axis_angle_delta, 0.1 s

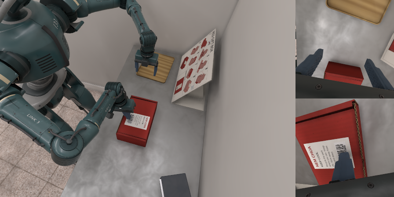R 416 -20 844, 26 0 -96, -96 -3 -26, 0. L 430 240 913, 0 -1 -100, 100 1 0, 90. Base. Camera 595 -441 1658, -12 56 -82, 96 27 5

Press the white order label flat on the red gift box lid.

right position: 0.0 0.0 -1.0; rotation: 0.17 0.85 0.51 0.3; gripper: 0.0
left position: 0.0 0.0 0.0
base: 0.0 0.0 0.0
